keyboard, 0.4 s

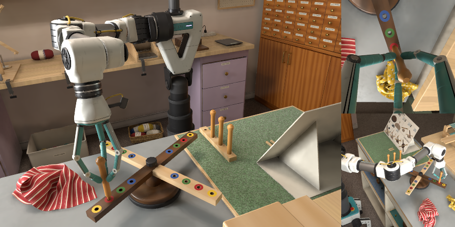R -186 425 508, 5 98 -21, 12 -21 -97, 11, tips 0 -11 198, 10 6 198, -11 6 199. Base. Camera 588, -3 46 89, 100 6 0

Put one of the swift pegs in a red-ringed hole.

> f10 x11
